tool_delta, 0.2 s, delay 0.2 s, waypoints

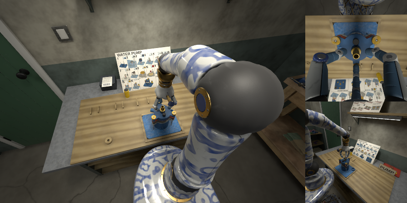R 54 505 394, -1 100 -3, -96 0 28, 52, tips 0 -34 146, 29 17 146, -29 17 146. Base. Camera 705, 0 77 64, 100 0 0

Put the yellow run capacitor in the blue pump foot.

R470561458500500501501t500500499i500500500m500500500 B500500500
